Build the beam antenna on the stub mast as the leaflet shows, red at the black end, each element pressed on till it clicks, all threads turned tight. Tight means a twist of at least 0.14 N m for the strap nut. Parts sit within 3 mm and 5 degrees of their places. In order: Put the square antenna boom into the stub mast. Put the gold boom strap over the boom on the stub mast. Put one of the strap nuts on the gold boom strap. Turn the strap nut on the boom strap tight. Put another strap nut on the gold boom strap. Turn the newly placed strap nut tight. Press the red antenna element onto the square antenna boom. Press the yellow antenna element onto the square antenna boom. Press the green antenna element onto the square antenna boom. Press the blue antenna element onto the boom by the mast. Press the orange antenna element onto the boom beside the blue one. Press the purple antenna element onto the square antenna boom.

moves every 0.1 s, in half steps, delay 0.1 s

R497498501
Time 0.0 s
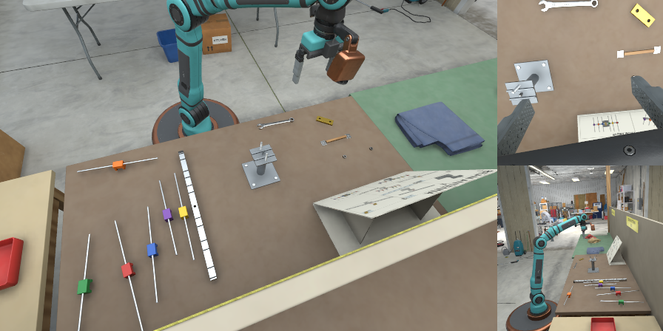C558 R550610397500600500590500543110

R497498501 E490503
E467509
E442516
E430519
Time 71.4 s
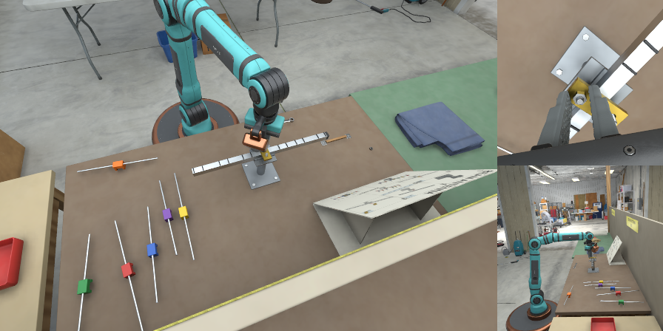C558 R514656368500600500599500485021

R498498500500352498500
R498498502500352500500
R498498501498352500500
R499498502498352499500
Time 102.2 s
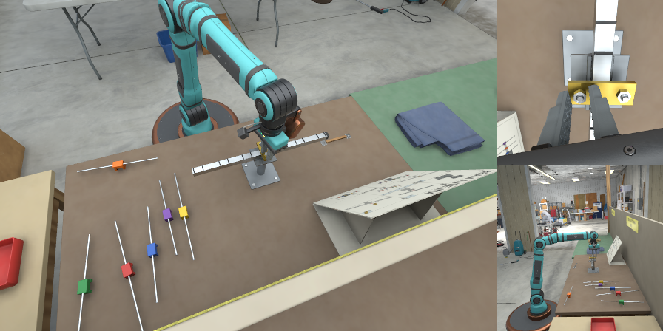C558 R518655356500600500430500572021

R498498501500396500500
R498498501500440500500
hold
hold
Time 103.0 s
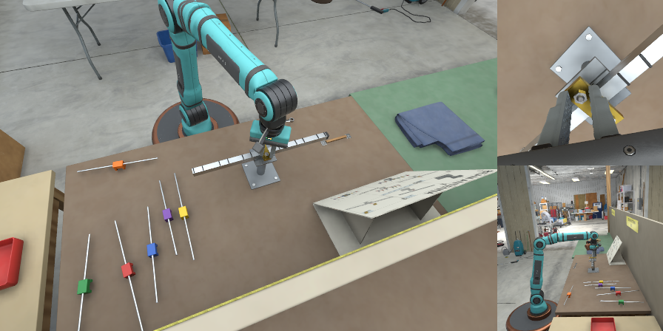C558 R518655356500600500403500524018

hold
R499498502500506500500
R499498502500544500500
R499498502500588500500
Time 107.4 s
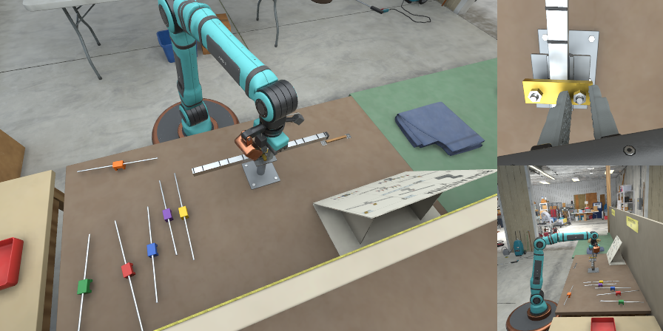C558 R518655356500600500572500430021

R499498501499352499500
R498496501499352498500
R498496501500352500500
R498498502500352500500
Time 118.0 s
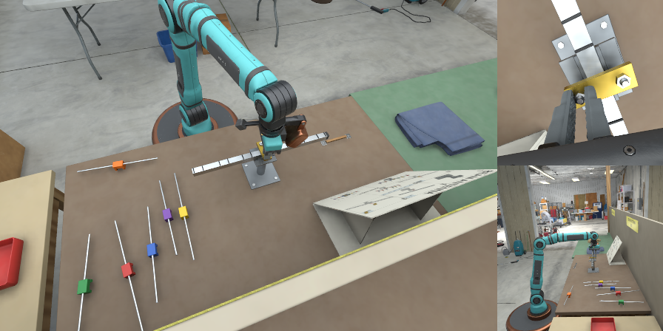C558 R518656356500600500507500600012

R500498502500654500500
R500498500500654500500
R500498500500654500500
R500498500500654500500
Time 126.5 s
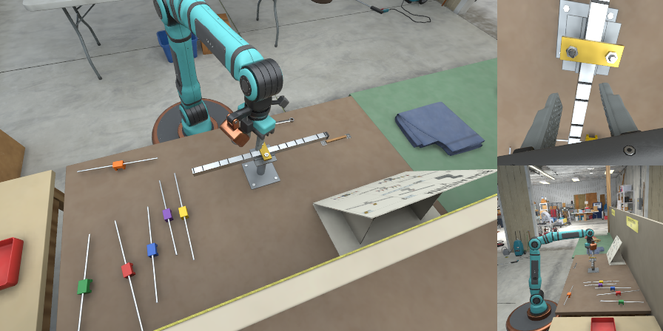C558 R504646359494600494567499426043

R386518411479458519500
R386524410478458518500
R388526409477458516500
R390528408475458516500
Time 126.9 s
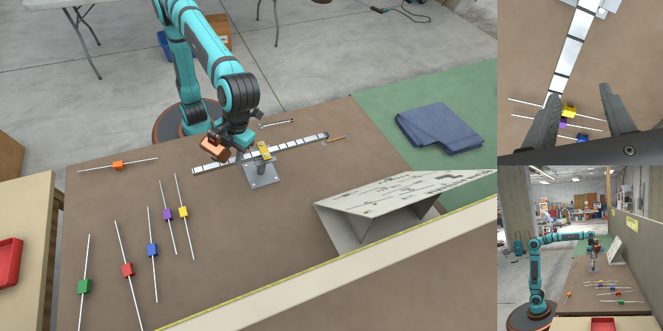C558 R487649345488598482582500443043

R389528407474458515500
R392528408473458513500
R392528409474456511500
R393528409473456509500
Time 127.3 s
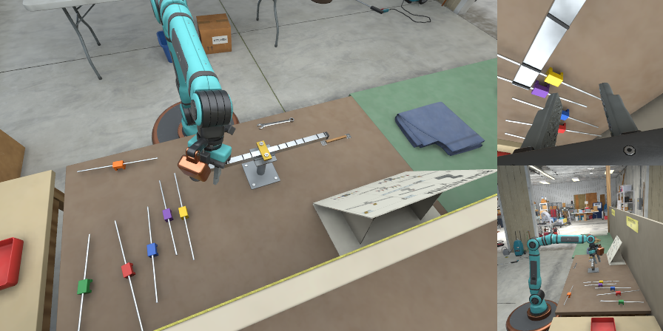C558 R468655328488593465594500466043

R393528409472456506500
R394528408471458506500
R395526409470458505500
R396528410470458503500
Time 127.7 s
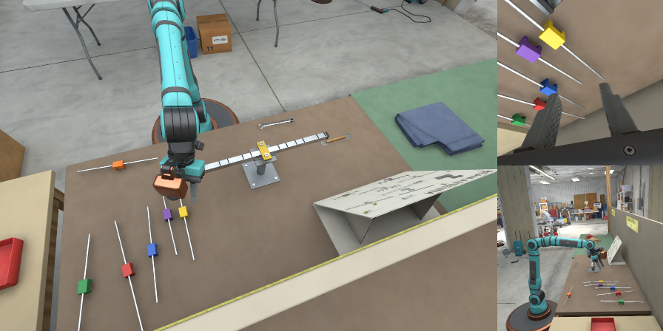C558 R452659314495587450599500489043

R396526409470458501500
R395526409470458499500
R397526411472458498500
R398528411472458496500
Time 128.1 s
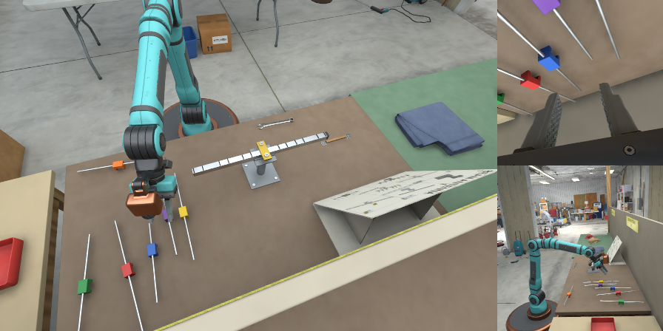C558 R436664299509578439599499513043

R401530412472460494500
R405536413471460494500
R408544413471458493500
R420552421475462492500
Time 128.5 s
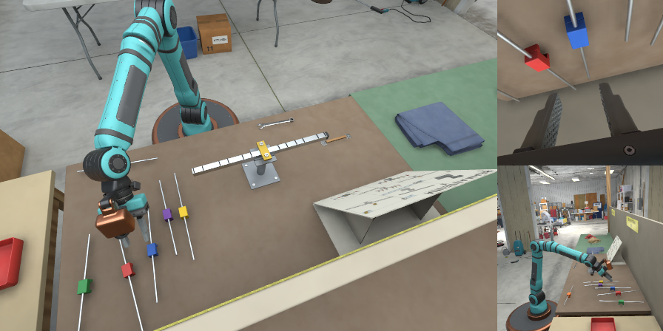C558 R421670285526568432594499535043

R437560429481470493500
R457560444487482494500
R478558463492490498500
R493544478
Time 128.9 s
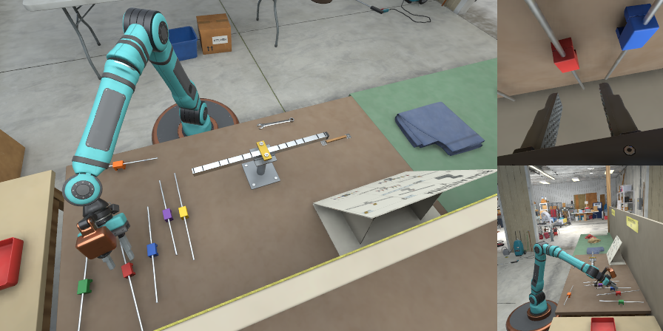C558 R413680275538562431588499547043

R500526491
hold
hold
hold
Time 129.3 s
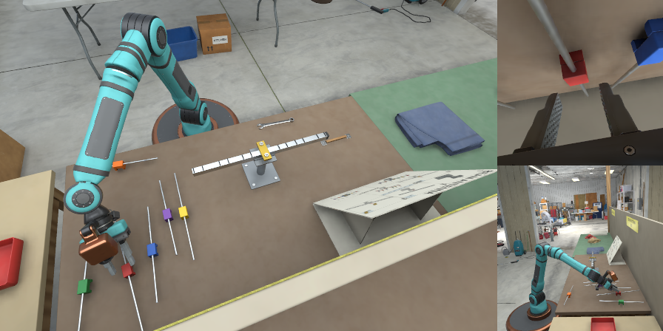C558 R413683274538561431588500548043

hold
hold
hold
hold
R503496504
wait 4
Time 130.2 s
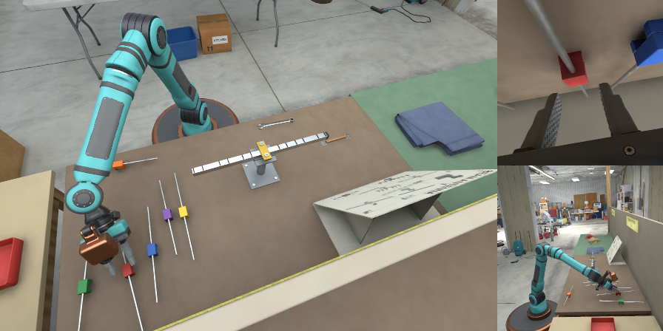C558 R413684274538561431588500548043

R503508499500502500500
R503520495
R505528491
R505526491
hold
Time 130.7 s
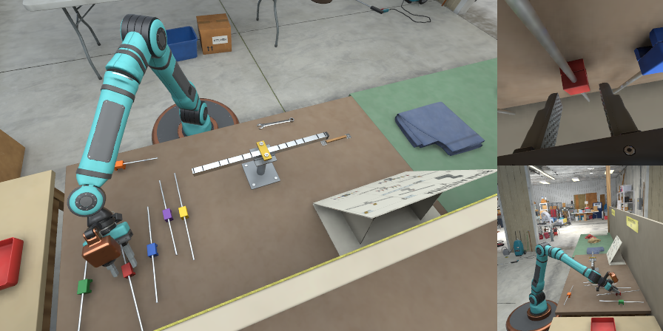C558 R413687273537561431588500547043

R503506499
hold
R501498503500500500460
R501496503500500500460
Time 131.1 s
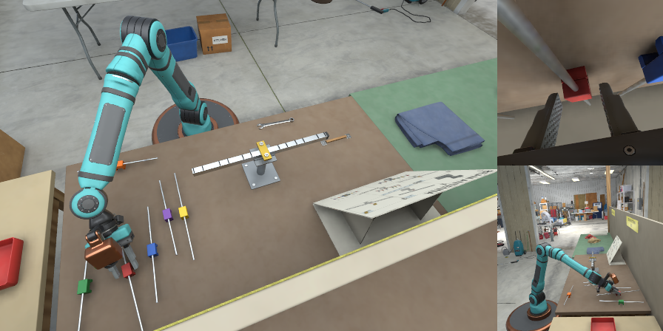C558 R413689272537561430588500547043

R501496503500500500460
R501496503498500499476
R501494503
R501476503
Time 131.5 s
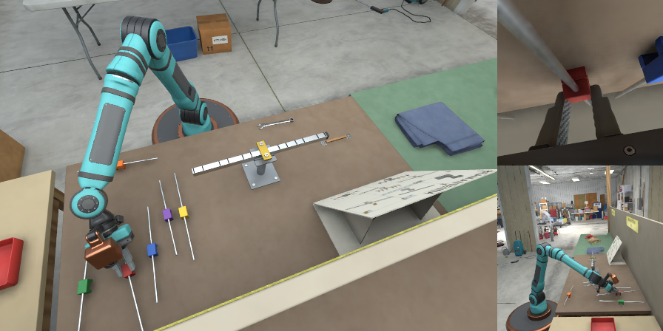C558 R413689272537561430588500547024

R501454503
R501436503
R501430503
R501446503
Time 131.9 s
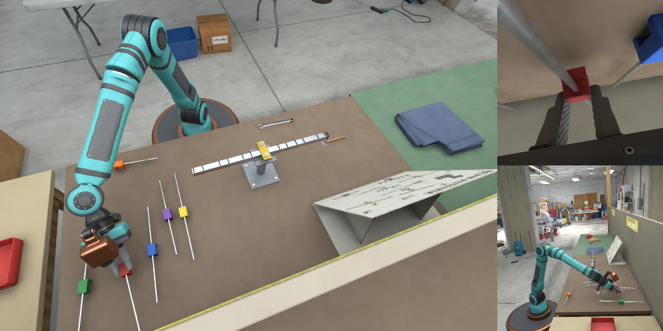C558 R413681272537561430588500547024

hold
hold
hold
hold
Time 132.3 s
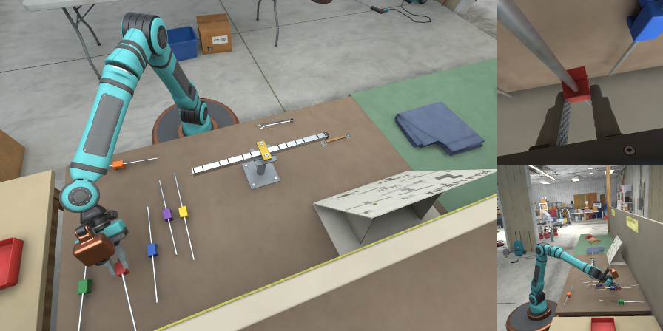C558 R413677272538561430588500547024

R506464506500502500500
R516434513
R541408533
R568404551500502500500
R592414570500504500500
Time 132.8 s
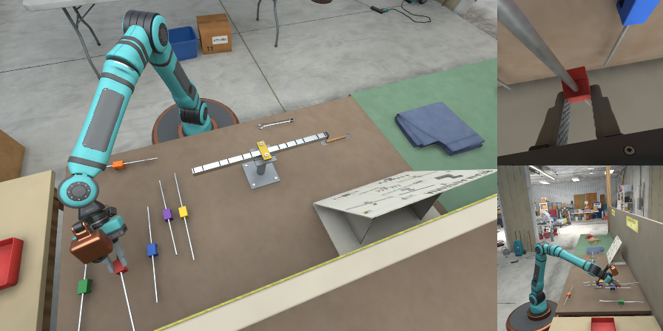C558 R417669274537561430589500546024

R607430580
R617444587500504500500
R621454590
R622462592500502500500
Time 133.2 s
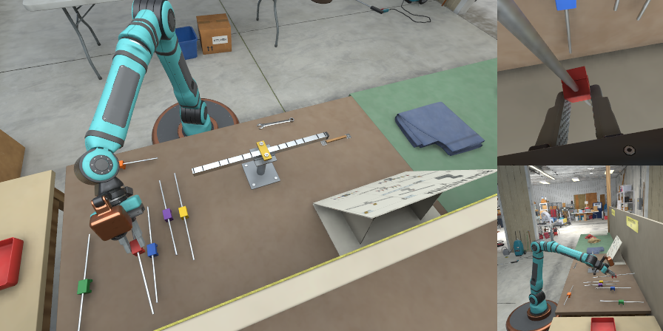C558 R433658286535561429590500544024

R622466593500502500500
R624468593500502500500
R624468593500504500500
R624468594
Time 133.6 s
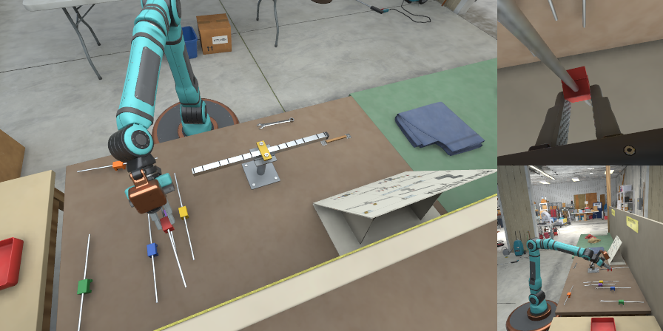C558 R452653300534561429590500543024

R624468593
R622466593500502500500
R623468593500502500500
R623468593501504498500
